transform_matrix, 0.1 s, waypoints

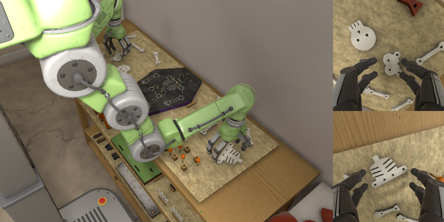R 508 -299 43, 0 0 -100, -98 20 0, 100, tips 18 -58 146, 18 58 147, -18 58 147, -18 -58 147. L 488 420 53, 0 0 -100, -47 88 -1, 53, tips 18 35 147, 18 -34 147, -18 -34 147, -18 35 147. Base. Camera -52 -669 893, 42 55 -72, 80 -60 2
right matrix: -0.204 -0.979 -0.002 0.508 -0.979 0.204 0.000 -0.299 0.000 0.002 -1.000 0.043; gripper: 0.100; thumb: 0.018 -0.058 0.146; index: 0.018 0.058 0.147; middle: -0.018 0.058 0.147; ring: -0.018 -0.058 0.147
left matrix: -0.881 -0.472 0.004 0.488 -0.472 0.881 -0.005 0.420 -0.001 -0.006 -1.000 0.053; gripper: 0.053; thumb: 0.018 0.035 0.147; index: 0.018 -0.034 0.147; middle: -0.018 -0.034 0.147; ring: -0.018 0.035 0.147
base: 0.000 0.000 0.000

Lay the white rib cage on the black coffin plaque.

right matrix: -0.204 -0.979 -0.002 0.507 -0.979 0.204 0.000 -0.299 0.000 0.002 -1.000 0.042
left matrix: -0.802 -0.597 0.006 0.488 -0.597 0.802 0.004 0.431 -0.007 -0.001 -1.000 0.044; index: 0.018 -0.035 0.147; middle: -0.018 -0.035 0.147
base: 0.001 0.000 -0.001
